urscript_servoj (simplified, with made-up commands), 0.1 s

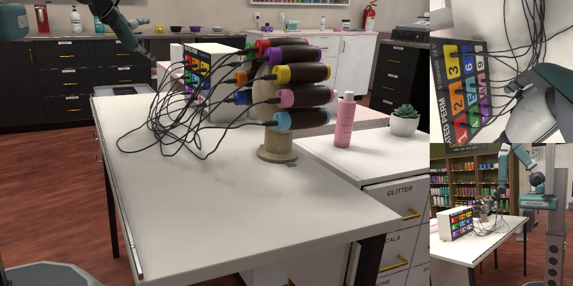R joints -18 28 147 -39 152, 490 141 261, 81 56 -19, 4 -38 -92, 72, tips 16 -12 123, 16 106 123, 6 44 74. Torso joints 787. Camera 254 -1036 370, 34 87 -36, 93 -36 2
servoj([-0.3109, 0.4895, 2.5597, -0.6884, 2.6548])
rq_move(63)
set_thumb([0.016, -0.012, 0.123])
set_index([0.016, 0.106, 0.123])
set_middle([0.006, 0.044, 0.074])
set_torso([0.787])

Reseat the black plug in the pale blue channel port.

halt
